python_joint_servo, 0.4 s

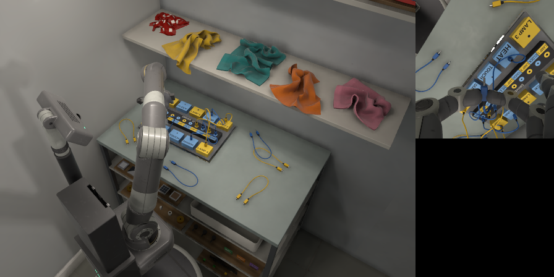R joints 17 15 69 94 -47 91 -23, 453 316 189, 12 1 -99, 63 77 8, 5, tips 0 -16 156, 30 94 176, 0 12 159, -30 106 172. Torso joints 532. Base. Camera -233 -691 1381, 46 48 -74, 73 -69 0
arm.servo_j([0.299, 0.259, 1.207, 1.641, -0.813, 1.593, -0.401])
arm.gripper.move(0.005)
arm.move_thumb(0.000, -0.016, 0.156)
arm.move_index(0.030, 0.094, 0.176)
arm.move_middle(0.000, 0.012, 0.159)
arm.move_ring(-0.030, 0.106, 0.172)
torso.move(0.532)
base.move(0.000, 0.000, 0.000)

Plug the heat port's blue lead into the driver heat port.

arm.servo_j([-0.085, 0.407, 0.970, 1.445, -1.204, 1.848, -0.069])
arm.gripper.move(0.000)
arm.move_thumb(0.000, -0.005, 0.150)
arm.move_middle(0.000, -0.008, 0.147)
arm.move_ring(-0.030, 0.107, 0.171)
